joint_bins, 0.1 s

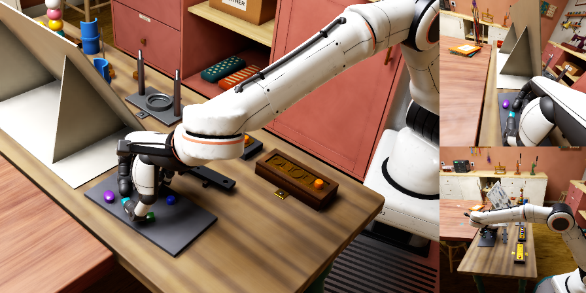R joints 29 32 76 -68 84 102, 586 -476 800, 23 -23 -94, -69 -72 1, 10, tips 25 44 155, 25 90 157, 9 62 105, -14 57 94, -31 55 84. Torso joints 259. Camera 1126 -75 1448, -73 -31 -61, -43 90 6

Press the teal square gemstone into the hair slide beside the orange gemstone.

128 128 128 128 128 128 19 128 128 128 128 128 128 128 128 128 128 128 128 128 128 128 128
